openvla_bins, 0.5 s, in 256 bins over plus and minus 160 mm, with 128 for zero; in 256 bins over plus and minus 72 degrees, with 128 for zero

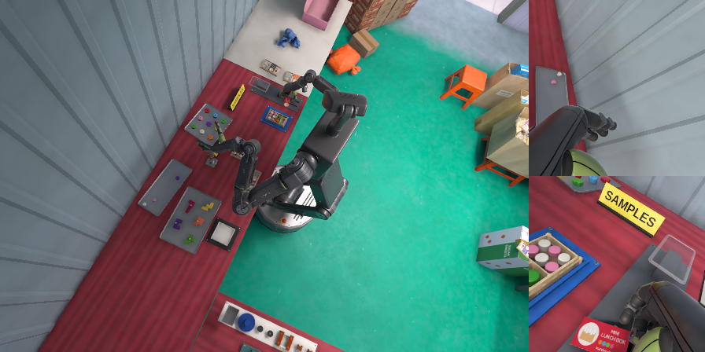R 146 -489 2058, -11 58 81, -98 -19 1, 23, tips 16 20 106, 16 74 108, 6 43 75, -10 40 66, -21 39 59. L -255 -193 1461, -61 -71 35, 73 -68 -10, 96, tips 15 12 123, 21 -106 124, 4 -106 125, -13 -107 122, -28 -104 102. Base. Camera 1761, 14 -33 -93

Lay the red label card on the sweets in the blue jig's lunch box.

128 128 130 128 129 128 51 128 132 128 129 124 128 128 128 128 128 128 128 128 128 128 128 128 128 128 128 128 255 128 128 128 128 128 128 128 128 128 128 128 128 128 128 128 128 128 128
